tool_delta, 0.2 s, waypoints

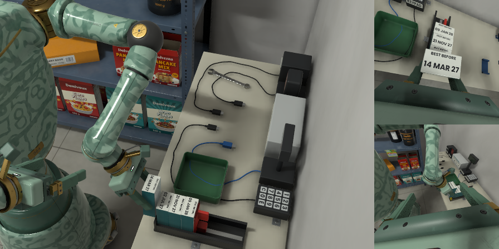R -268 760 501, 48 52 71, 88 -25 -41, 110. L -93 1000 575, 57 79 -23, -26 -10 -96, 55. Base. Camera 1124, 0 77 63, 100 0 0

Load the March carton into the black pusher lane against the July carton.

R500500500 L514499512498500499497 B500500500
